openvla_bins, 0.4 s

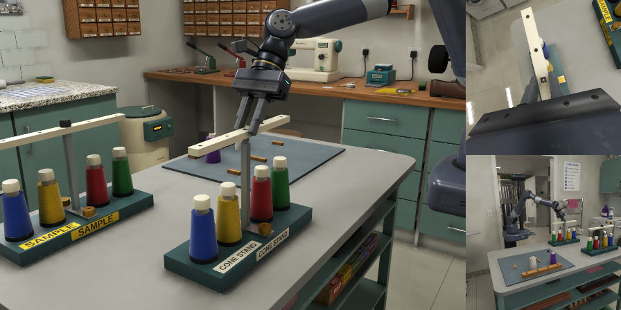R 27 -55 873, -32 93 -18, -81 -17 57, 23. Base. Camera 1274, -1 -95 -31

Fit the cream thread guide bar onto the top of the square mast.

128 131 129 128 128 128 1 128 128 128
